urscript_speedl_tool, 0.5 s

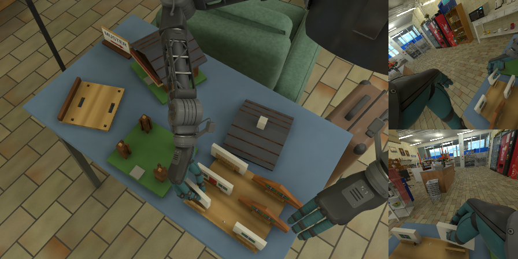R 15 867 301, 48 76 -43, -66 0 -75, 9, tips 16 34 125, 21 57 126, 4 58 125, -12 56 123. L 249 652 192, -8 100 3, 88 6 48, 96, tips 15 12 123, 21 -106 124, 4 -106 125, -13 -107 122. Base. Camera 960, 0 87 50, 100 -1 0

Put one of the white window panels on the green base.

speedl(in_tool([-0.054, -0.003, -0.152, -0.47, 0.04, 0.54]), a=5) # right
rq_move(255) # right
set_thumb([0.000, 0.000, 0.000]) # right
set_index([0.000, 0.000, 0.000]) # right
set_middle([0.000, 0.000, 0.000]) # right
set_ring([0.000, 0.000, 0.000]) # right
speedl(in_tool([0.000, 0.000, 0.000, 0.00, 0.00, 0.00]), a=5) # left
rq_move(0) # left
set_thumb([0.000, 0.000, 0.000]) # left
set_index([0.000, 0.000, 0.000]) # left
set_middle([0.000, 0.000, 0.000]) # left
set_ring([0.000, 0.000, 0.000]) # left
set_base([0.000, 0.000, 0.000])
